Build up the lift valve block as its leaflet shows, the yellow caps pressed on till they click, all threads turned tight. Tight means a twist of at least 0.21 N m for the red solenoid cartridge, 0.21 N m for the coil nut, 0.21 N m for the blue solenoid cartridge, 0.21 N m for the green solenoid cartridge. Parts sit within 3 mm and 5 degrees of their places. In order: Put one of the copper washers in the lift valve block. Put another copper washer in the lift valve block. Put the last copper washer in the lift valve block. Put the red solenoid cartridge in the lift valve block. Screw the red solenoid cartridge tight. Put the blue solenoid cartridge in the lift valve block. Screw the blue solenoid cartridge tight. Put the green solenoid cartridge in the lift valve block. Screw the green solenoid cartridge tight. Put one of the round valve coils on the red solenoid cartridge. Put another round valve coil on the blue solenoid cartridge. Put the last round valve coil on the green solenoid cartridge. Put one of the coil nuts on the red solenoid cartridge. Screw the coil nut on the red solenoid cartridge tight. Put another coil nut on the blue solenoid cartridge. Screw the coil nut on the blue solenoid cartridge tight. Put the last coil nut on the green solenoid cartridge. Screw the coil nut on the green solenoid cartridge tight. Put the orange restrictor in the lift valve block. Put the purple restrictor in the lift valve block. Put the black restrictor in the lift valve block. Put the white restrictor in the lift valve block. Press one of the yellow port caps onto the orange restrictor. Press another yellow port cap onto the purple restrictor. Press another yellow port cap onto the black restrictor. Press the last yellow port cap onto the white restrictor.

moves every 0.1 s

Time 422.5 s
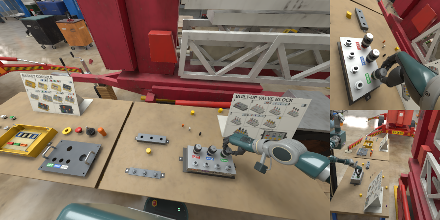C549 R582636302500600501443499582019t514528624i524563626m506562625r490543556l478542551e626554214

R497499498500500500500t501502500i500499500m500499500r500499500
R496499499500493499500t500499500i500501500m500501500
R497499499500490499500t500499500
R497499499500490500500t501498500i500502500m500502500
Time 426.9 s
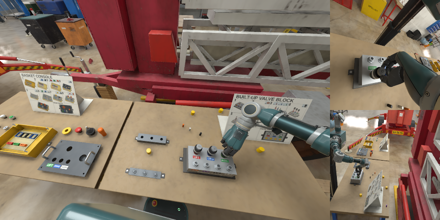C549 R582635302499600500437499422015t513531624i523565625m506556623r490541557l478541551e621558254

R503500494500498499500t504505499i500496499
R505500492500496499500t501500500i501500500m500500501r500499501l500499501
R505500492499495499500t501499500i500501500m500501500
R505501494499494499500t503500500i500503500m500501500
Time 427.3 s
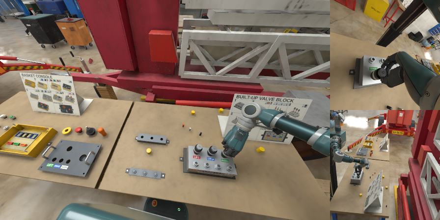C549 R583635301499600500441500419020t509527624i524565625m505559624r490541557l478541551e622558254

R503501496499494499500t503501500i500504500m500501499
R502501497500494500500t504500500i500505500m500501499
R499500499500494500500t503499499m501506499r500500502l500500502
R498499500500494500500t504499499i500501500m501508500r500500506l500500503
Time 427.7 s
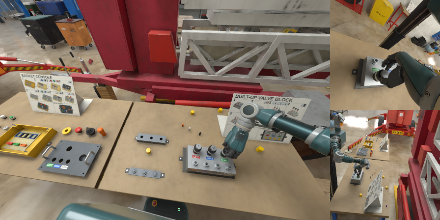C549 R583636301499600500449499414028t513524624i524570625m506564624r490541558l478541552e620558256

R497499500500496499500l501499503
Rt501500500i500499500m500502501r500500503l501498504
Rr500500502
Rr500500502l500499504
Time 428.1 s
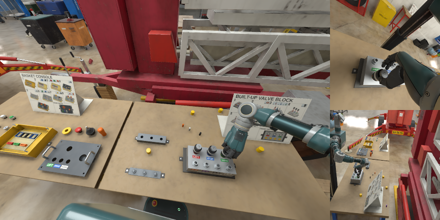C549 R583636301500600499452500412031t516524624i524569625m506570625r490540563l479539557e620558256

Rt499499500i500501500m500501500l500500502
R499499499500503500500r500500502
R499499499500508500500t500500501i500500501m500499500l501500501
R499500499500508500500t500504500i500496500m500496500
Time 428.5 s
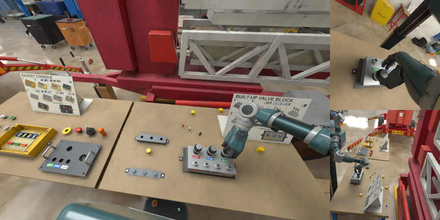C549 R583636301500600499447499415032t515523624i524570625m506570625r490540566l479539559e621558255

Ri500495500m500496500
Rt500505500i500494500m500496500
Rt500499500i500495500m500496500
Rt500499500i500494500m500496500
